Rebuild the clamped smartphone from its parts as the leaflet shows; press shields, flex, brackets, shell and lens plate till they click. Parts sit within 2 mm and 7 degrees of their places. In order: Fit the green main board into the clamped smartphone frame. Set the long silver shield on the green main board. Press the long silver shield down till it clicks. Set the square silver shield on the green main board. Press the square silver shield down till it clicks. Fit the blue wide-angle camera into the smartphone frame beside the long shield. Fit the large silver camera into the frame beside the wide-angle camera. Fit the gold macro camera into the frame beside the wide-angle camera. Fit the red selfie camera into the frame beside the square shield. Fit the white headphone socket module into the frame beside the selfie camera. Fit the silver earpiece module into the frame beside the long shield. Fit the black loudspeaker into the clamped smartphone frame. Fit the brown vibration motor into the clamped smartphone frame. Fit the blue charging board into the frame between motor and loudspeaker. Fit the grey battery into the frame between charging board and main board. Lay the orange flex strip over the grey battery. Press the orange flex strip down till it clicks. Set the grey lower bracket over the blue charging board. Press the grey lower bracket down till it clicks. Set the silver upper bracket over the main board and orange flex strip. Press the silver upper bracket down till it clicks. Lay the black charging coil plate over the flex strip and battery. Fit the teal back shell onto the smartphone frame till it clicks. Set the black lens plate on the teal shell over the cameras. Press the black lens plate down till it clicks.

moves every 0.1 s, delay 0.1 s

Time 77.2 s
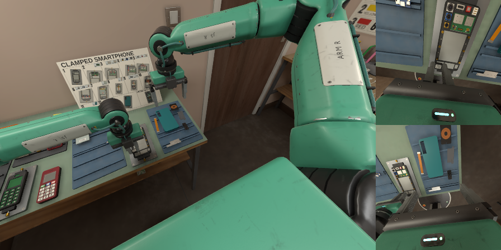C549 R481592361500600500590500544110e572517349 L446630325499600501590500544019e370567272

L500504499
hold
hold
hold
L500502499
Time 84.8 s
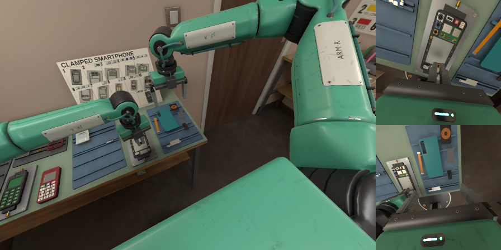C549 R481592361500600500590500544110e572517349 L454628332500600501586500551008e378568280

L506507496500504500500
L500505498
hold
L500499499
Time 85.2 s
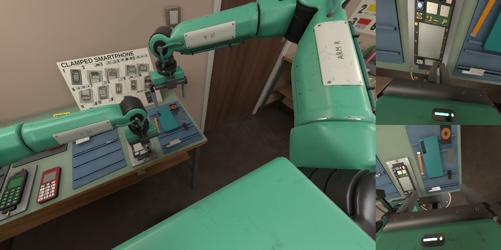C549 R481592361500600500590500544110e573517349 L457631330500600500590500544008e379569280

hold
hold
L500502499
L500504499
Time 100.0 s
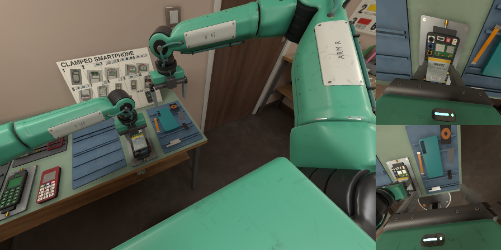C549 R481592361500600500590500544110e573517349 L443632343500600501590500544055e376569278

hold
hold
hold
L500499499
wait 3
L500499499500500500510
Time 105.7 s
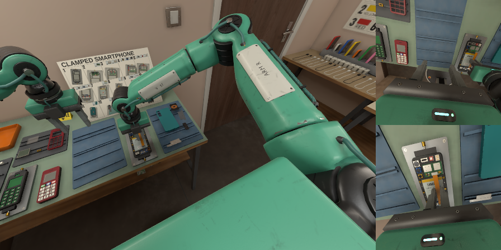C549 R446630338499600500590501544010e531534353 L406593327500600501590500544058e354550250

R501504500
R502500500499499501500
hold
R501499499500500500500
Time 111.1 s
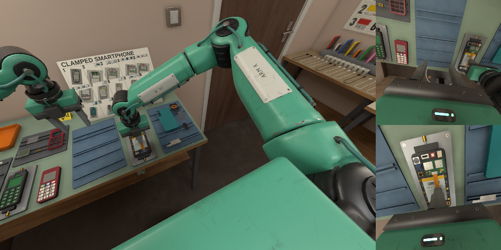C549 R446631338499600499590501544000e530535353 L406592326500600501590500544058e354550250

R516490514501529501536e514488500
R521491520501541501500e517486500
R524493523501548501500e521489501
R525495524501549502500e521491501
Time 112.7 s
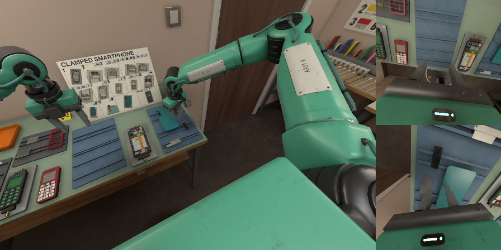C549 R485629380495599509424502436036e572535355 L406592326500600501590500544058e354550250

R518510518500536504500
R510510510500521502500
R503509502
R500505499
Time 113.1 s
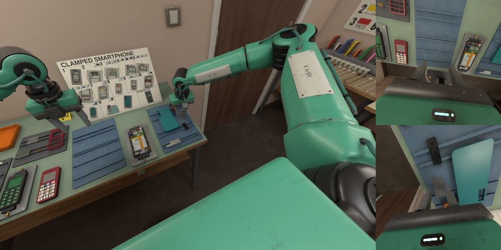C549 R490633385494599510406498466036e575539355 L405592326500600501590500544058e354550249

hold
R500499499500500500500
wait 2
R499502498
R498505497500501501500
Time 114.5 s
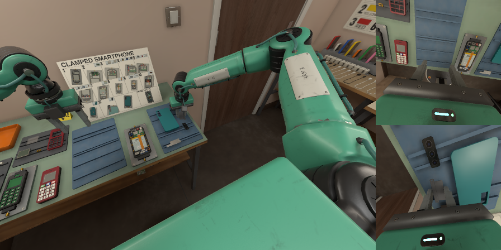C549 R489636385494599510406498466029e575541356 L405592326500600501590500544058e354550250

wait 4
R499499499
hold
R500499499
hold
hold
R500486499
R499475497500498500500
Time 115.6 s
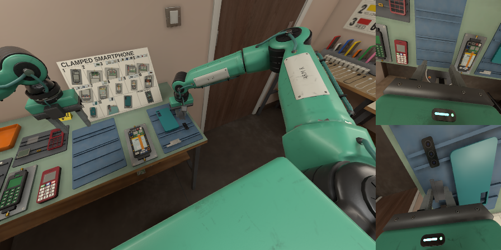C549 R489636385494599510406498466029e575540356 L405593326500600501590500544058e354550249

R490476484500488498500
R480484470500477497500
R471489460499467496500e474493503
R467492454499461496500e469493503
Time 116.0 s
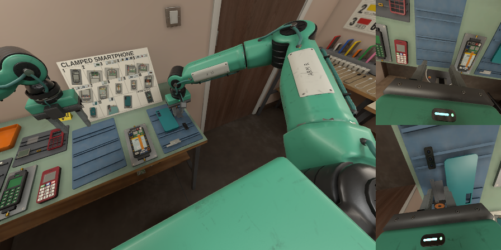C549 R485628378494599509413500450029e573537355 L405592326500600501590500544058e354550250

R466495451499460496500
R466497451499460496500
R467499452498460497500
R466501451498459498500
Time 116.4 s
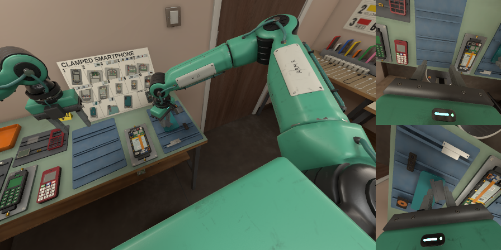C549 R470626358497600506457504410029e559534357 L406593327500600501590500544058e354550250

R466503452498460498500e456504498
R467505453498461498500
R470507457498465498500
R477510465498472499500
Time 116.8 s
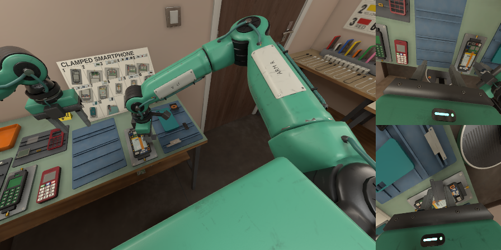C549 R455627336498600501518502402029e541535356 L406592326500600501590500544058e354550250

R487510480499483500500
R497508494
R501505499
R502501500
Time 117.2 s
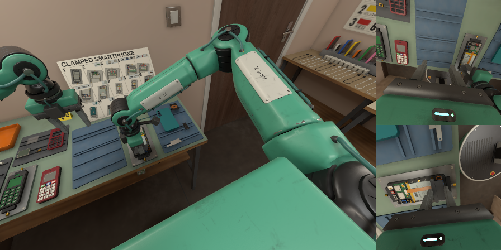C549 R449631327499600499544500410029e532539355 L406592327500600501590500544058e354550250

hold
hold
hold
R502500500500501500500
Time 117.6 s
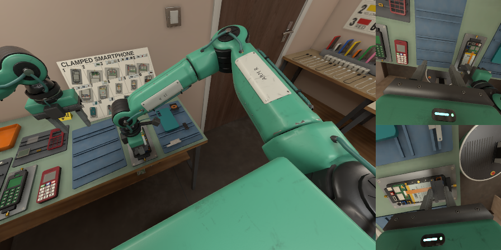C549 R449632327499600499544500410029e532540355 L406592327500600501590500544058e354550250

hold
R502501500
R501501500
R501501500
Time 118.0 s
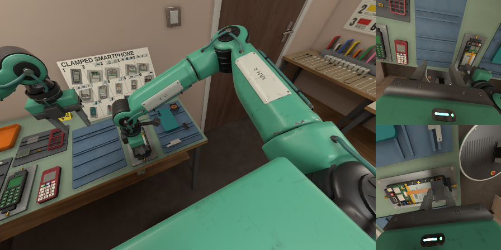C549 R449632327499600499543500410029e532540355 L406592327500600501590500544058e354550250

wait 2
R502501499
R503500500
hold
R502500500500500500510
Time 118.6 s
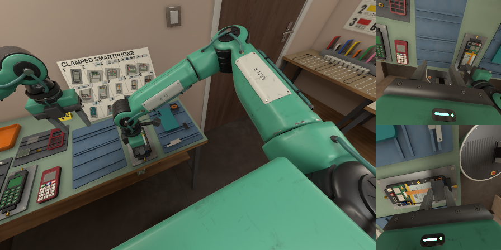C549 R449632327499600499544500410029e532540355 L406592327500600501590499544058e354550250

R502500500500500500503
hold
R502496499
R501492499
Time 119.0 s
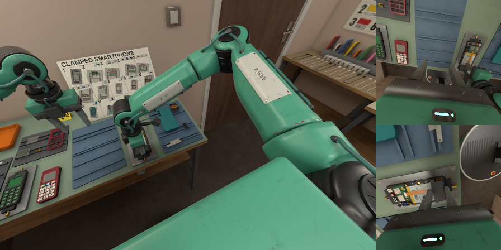C549 R450632327499600499544500410032e532540355 L406592327500600501590500544058e354550250

R499493502
R497496504
R498499503
hold
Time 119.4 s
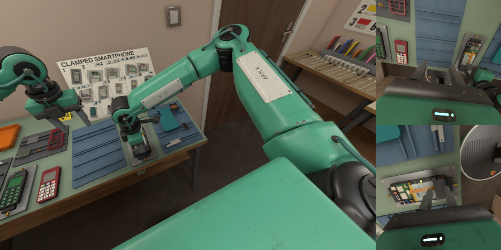C549 R449630328499600499544500410032e532539355 L406592327500600501590500544058e354550250

hold
R501499499500500500468
hold
hold
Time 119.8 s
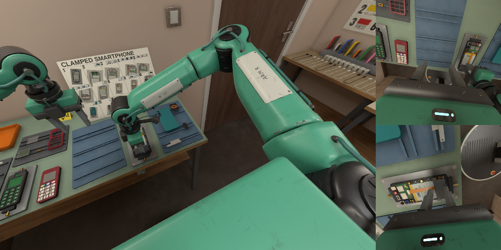C549 R449630328499600499544500410018e532539355 L406592327500600501590500544058e354550250

hold
hold
R500501500
R500504500
R501506500
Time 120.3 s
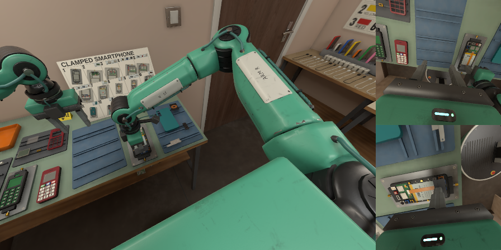C549 R448631328499600499544500410000e532540355 L406592327500600501590500544058e354550250

R501506499
R501508499
R501510499
hold
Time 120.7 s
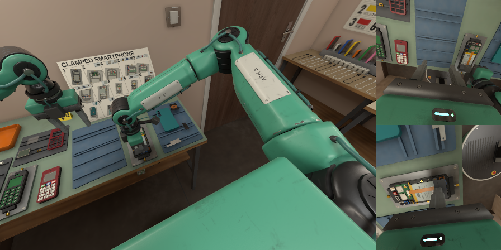C549 R448632329499600500544500410000e531541355 L405592327500600501590500544058e354550250

R501508499
R501504499
R501499499
hold
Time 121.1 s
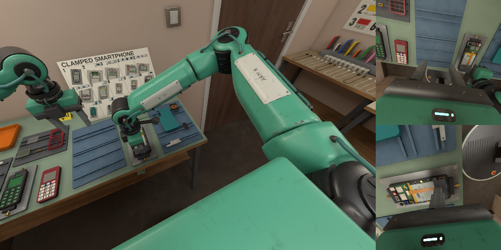C549 R448632329499600499544500410000e532540355 L405593327500600501590500544058e354550250

R501498499
hold
hold
hold
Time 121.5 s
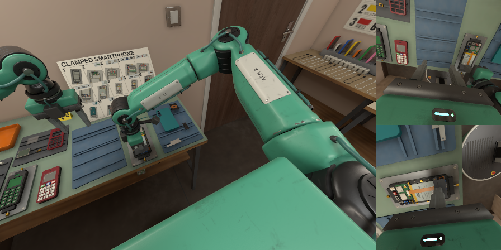C549 R448632328499600499544500410000e532540355 L406592327500600501590500544058e354550250

hold
R502500500
hold
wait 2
R501495500
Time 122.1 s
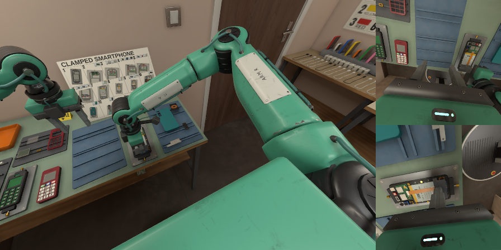C549 R449632328499600499544500410000e532540355 L406592327500600501590500544058e354550250

R504491500e504494500
R520487505e519489502
R539485511500500500529
R555490515
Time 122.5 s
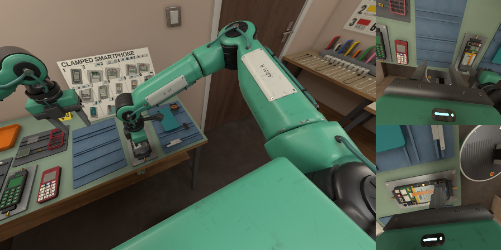C549 R457627331499600499544500410000e542536356 L406593327500600501590499544058e355550250

R562498517
R558508516e557504501
R546515513e543507499
R526515507500499499500e522508500
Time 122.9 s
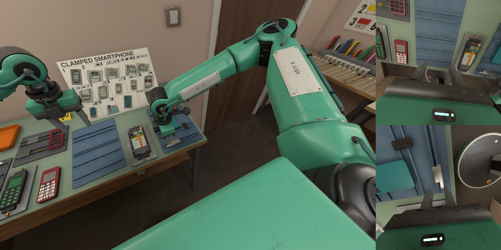C549 R480630339498600499544500410029e565537357 L405592327500600501590500544058e354550250

R509512501e504507501
R501506499e497503501
R500502499
hold
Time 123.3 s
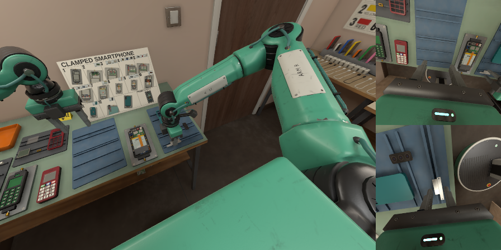C549 R483633339499600499544500410029e567539357 L406593327500600501590500544058e354550250

hold
R500502499
R499505498
R499505498
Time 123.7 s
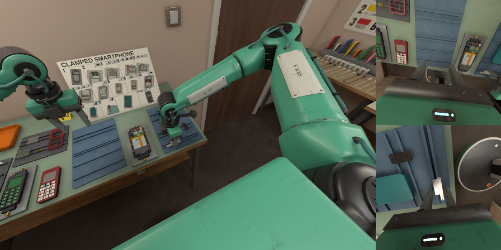C549 R482634339499600499544500410029e566539357 L405593327500600501590500544058e354550250

R500504499
hold
hold
R500499499500500500488
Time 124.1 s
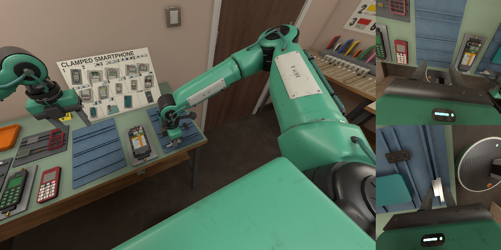C549 R482636339499600499544500410029e566540357 L405593327500600501590500544058e354550250

hold
hold
hold
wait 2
R501490499
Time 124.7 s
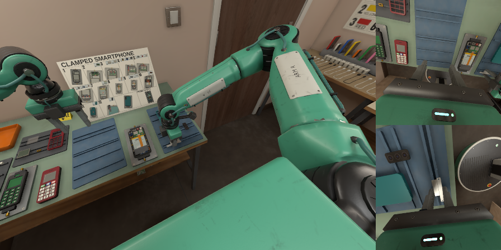C549 R482636339499600499544500410022e566540357 L405593327500600501590500544058e354550250

R498480500
R484479502
R467483505
R453488508
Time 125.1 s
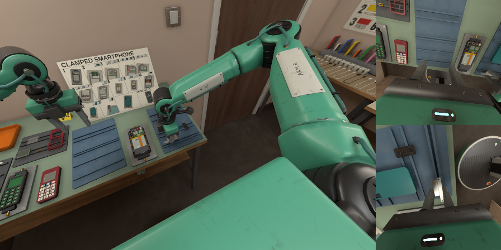C549 R477629340499600499544500410022e564537357 L405592327500600501590500544058e354550250

R446493509e451501500
R445497509501500501500e449505498
R445501509e450509496
R452507508e456514495
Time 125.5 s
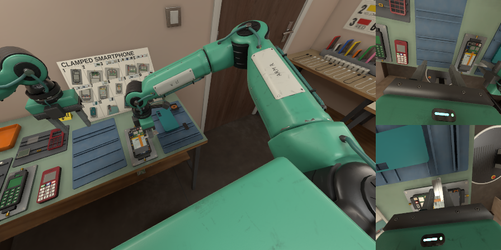C549 R451627344499600499544499410022e539538356 L406593327500600501590500544058e354550250

R461511506e462514494
R478511504e477511496
R494508501
R502504500
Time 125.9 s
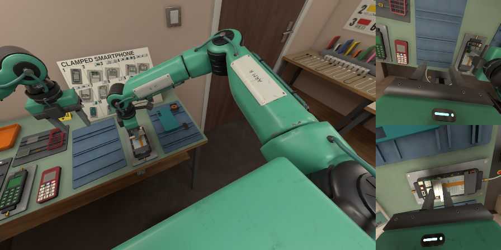C549 R440631346499600499544500410022e529542354 L406592326500600501590500544058e355550250

hold
hold
hold
R501500500500501500500
R501501500
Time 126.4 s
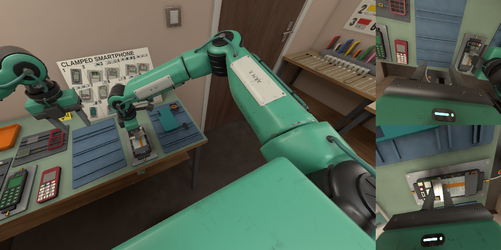C549 R440631346499600499544500410022e528543354 L406592326500600501590500544058e354550250

R501501499
R501501499
R501501499
R501501500
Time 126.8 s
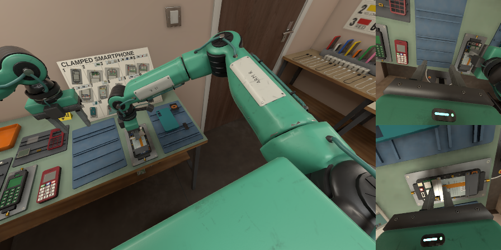C549 R440632346499600499544500410022e528543354 L406592326500600501590500544058e354550250

hold
hold
R501501499500500500510
R501501499500500500503
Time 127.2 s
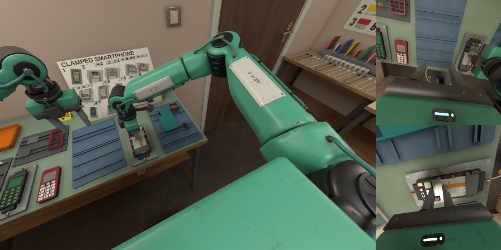C549 R440632346499600499543500410028e528543355 L406592327500600501590500544058e354550250

R501500499
R501496500
R501492500
R502493498
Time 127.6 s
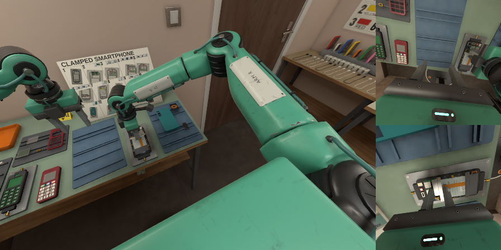C549 R440631346499600499544500410025e528543354 L406592326500600501590500544058e354550250

R503497496
hold
hold
R501499499500500500475
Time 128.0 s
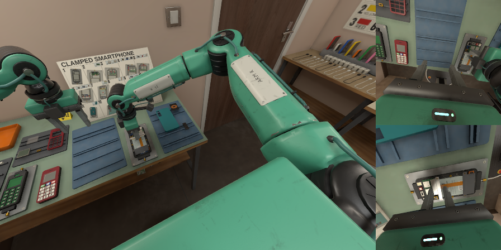C549 R440630345499600499543500410025e529542354 L406592326500600501590500544058e354550250

hold
hold
hold
hold
R501501500
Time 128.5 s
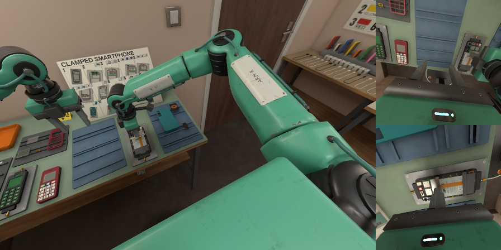C549 R440630345499600499543500410000e529542354 L406592326500600501590500544058e354550250

R501504499
R501506499
R501506499
R502508500
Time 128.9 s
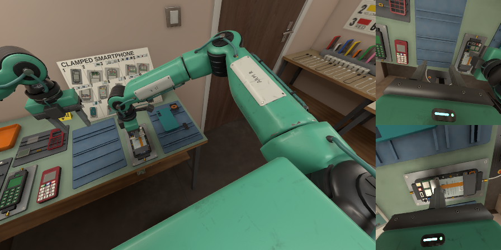C549 R440632345499600499543500410000e528543355 L406592327500600501590500544058e354550250

R502510500
hold
R502508500
R502504500
R502500500
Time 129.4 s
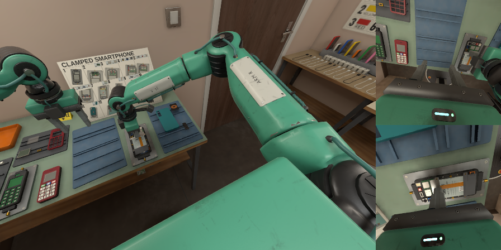C549 R440632345498600499544500410000e528543355 L405592327500600501590500544058e354550250

R502499500
hold
hold
hold
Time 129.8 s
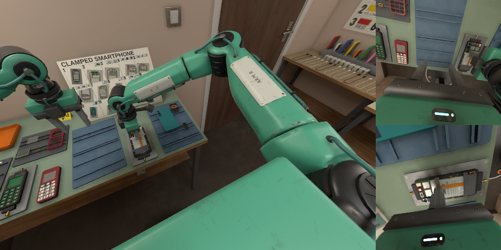C549 R440632345499600499543500410000e529543355 L406592327500600501590500544058e354550250

R501495499
R502491502500498500500
R510488514499490500500
R520488528498480500540
